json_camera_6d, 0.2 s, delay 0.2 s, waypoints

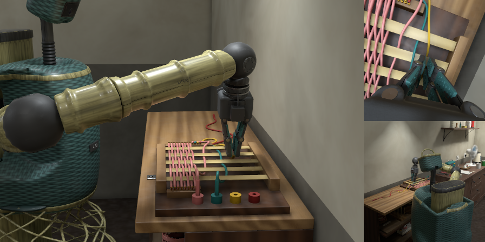R 130 66 1172, -1 91 42, 100 -1 5, 7. Base. Camera 432, 0 -97 -26
{"arm": {"position": [0.130, 0.066, 1.172], "rotation": [-0.053, -0.424, 0.904, 0.999, -0.015, 0.051], "gripper": 0.007}, "base": [0.000, 0.000, 0.000]}

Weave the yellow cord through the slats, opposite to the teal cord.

{"arm": {"position": [0.131, 0.061, 1.147], "rotation": [-0.052, -0.490, 0.870, 0.999, -0.017, 0.051], "gripper": 0.007}, "base": [0.000, 0.000, -0.001]}
